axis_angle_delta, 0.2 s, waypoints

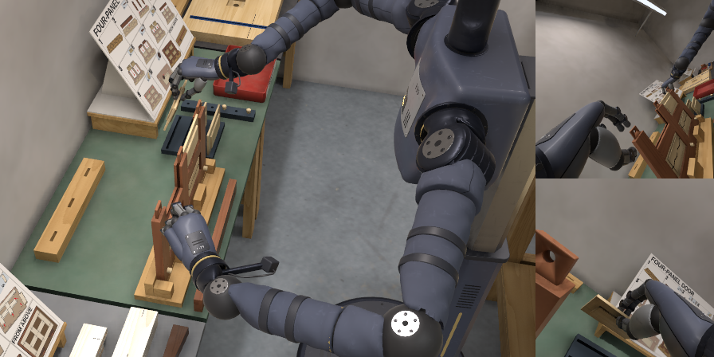R 647 -271 1013, 43 -4 -90, 90 -6 43, 1, tips 15 38 124, 23 54 125, 6 54 125, -10 43 56, -22 41 51. L 537 258 1113, 39 -60 -70, -38 58 -72, 35, tips 15 -22 125, 24 -72 126, 6 -72 125, -9 -40 66, -21 -39 60. Camera 353 1106 2125, 3 -71 -71, -99 -9 5

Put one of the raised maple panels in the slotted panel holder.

right position: 0.4 -3.1 -4.1; rotation: 0.05 -1.00 0.00 2.7; gripper: 0.0; thumb: 0.1 1.1 -0.4; index: -0.1 -0.7 -0.3; middle: 0.0 -0.5 -0.3; ring: 0.0 0.0 0.0; little: 0.1 -0.1 0.1
left position: 0.0 0.0 0.0; thumb: 0.0 0.0 0.0; index: 0.0 0.1 0.0; middle: 0.0 0.1 0.0; ring: 0.0 0.0 0.0; little: 0.0 0.0 0.0
